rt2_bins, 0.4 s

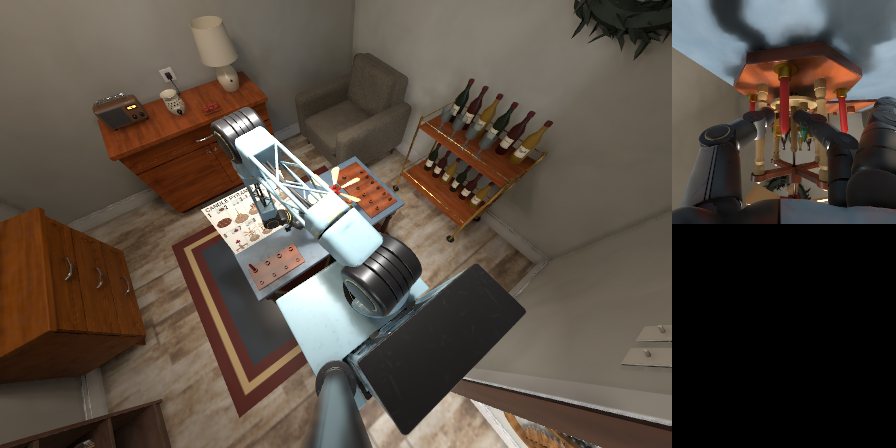R 555 -97 106, -13 -76 -63, 98 -20 3, 23, tips 0 -24 176, 30 118 163, 0 22 178, -30 122 160. Camera -5 166 1150, 40 -28 -87, -57 -82 0

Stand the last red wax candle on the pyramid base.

0 135 171 146 127 129 116 195 128 126 128 128 131 125 128 131 128 128 129 127
